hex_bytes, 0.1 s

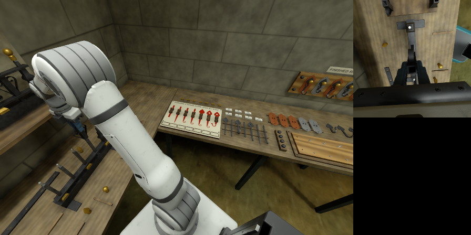R -461 493 432, 0 100 1, 96 0 -28, 19. Base. Camera 774, 0 70 72, 100 0 0

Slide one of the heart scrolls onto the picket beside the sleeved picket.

7F57FD853800800800FFC800800800
